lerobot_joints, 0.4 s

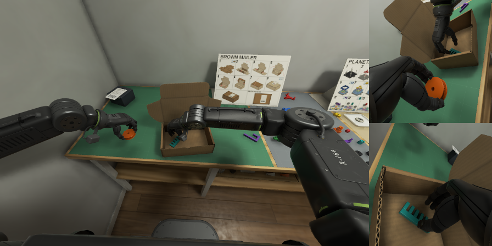R joints 82 24 -97 102 62 -46 30, 489 63 51, 2 3 -100, 53 84 3, 31, tips 12 12 105, 18 55 106, 3 55 106, -10 54 102, -24 50 92. L joints 91 83 -94 130 84 -46 6, 433 235 134, 7 -6 -100, -74 67 -9, 36, tips 12 -9 104, 18 -57 105, 3 -58 106, -11 -51 102, -23 -52 92. Torso joints 657. Base. Head 2 47. Camera 133 4 526, 68 2 -73, 4 -100 0
{"right_j1.pos": 81.8, "right_j2.pos": 23.9, "right_j3.pos": -96.6, "right_j4.pos": 101.9, "right_j5.pos": 61.7, "right_j6.pos": -46.5, "right_j7.pos": 30.0, "right_grip.pos": 38, "right_thumb_x.pos": 12.1, "right_thumb_y.pos": 11.8, "right_thumb_z.pos": 104.7, "right_index_x.pos": 18.3, "right_index_y.pos": 55.0, "right_index_z.pos": 105.6, "right_middle_x.pos": 3.1, "right_middle_y.pos": 55.0, "right_middle_z.pos": 105.7, "right_ring_x.pos": -10.3, "right_ring_y.pos": 54.5, "right_ring_z.pos": 101.9, "right_little_x.pos": -23.7, "right_little_y.pos": 50.2, "right_little_z.pos": 91.9, "left_j1.pos": 90.5, "left_j2.pos": 83.0, "left_j3.pos": -93.5, "left_j4.pos": 129.8, "left_j5.pos": 83.7, "left_j6.pos": -45.8, "left_j7.pos": 6.3, "left_grip.pos": 45, "left_thumb_x.pos": 12.3, "left_thumb_y.pos": -8.8, "left_thumb_z.pos": 104.5, "left_index_x.pos": 17.5, "left_index_y.pos": -56.9, "left_index_z.pos": 105.3, "left_middle_x.pos": 2.9, "left_middle_y.pos": -57.7, "left_middle_z.pos": 105.9, "left_ring_x.pos": -10.9, "left_ring_y.pos": -51.0, "left_ring_z.pos": 102.1, "left_little_x.pos": -22.8, "left_little_y.pos": -51.7, "left_little_z.pos": 91.8, "t1.pos": 656.7, "forward.pos": 0.0, "left.pos": 0.0, "turn_left.pos": 0.0, "pan.pos": 2.1, "tilt.pos": 47.1}

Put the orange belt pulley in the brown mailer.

{"right_j1.pos": 88.0, "right_j2.pos": 32.9, "right_j3.pos": -93.8, "right_j4.pos": 111.8, "right_j5.pos": 61.1, "right_j6.pos": -54.3, "right_j7.pos": 42.9, "right_grip.pos": 92, "right_thumb_x.pos": 12.7, "right_thumb_y.pos": -6.8, "right_thumb_z.pos": 104.3, "right_index_x.pos": 17.3, "right_index_y.pos": 82.1, "right_index_z.pos": 105.3, "right_middle_x.pos": 3.1, "right_middle_y.pos": 82.2, "right_middle_z.pos": 105.3, "right_ring_x.pos": -10.3, "right_ring_y.pos": 81.4, "right_ring_z.pos": 102.2, "right_little_x.pos": -24.2, "right_little_y.pos": 80.8, "right_little_z.pos": 89.3, "left_j1.pos": 91.2, "left_j2.pos": 65.8, "left_j3.pos": -96.0, "left_j4.pos": 128.9, "left_j5.pos": 74.3, "left_j6.pos": -46.8, "left_j7.pos": 19.8, "left_grip.pos": 27, "left_thumb_x.pos": 13.0, "left_thumb_y.pos": -28.5, "left_thumb_z.pos": 101.9, "left_index_x.pos": 17.0, "left_index_y.pos": -45.9, "left_index_z.pos": 102.5, "left_middle_x.pos": 3.7, "left_middle_y.pos": -49.3, "left_middle_z.pos": 103.2, "left_ring_x.pos": -10.7, "left_ring_y.pos": -49.4, "left_ring_z.pos": 101.5, "left_little_x.pos": -22.7, "left_little_y.pos": -51.7, "left_little_z.pos": 91.8, "t1.pos": 655.7, "forward.pos": 0.0, "left.pos": 0.0, "turn_left.pos": 0.0, "pan.pos": 2.0, "tilt.pos": 47.1}
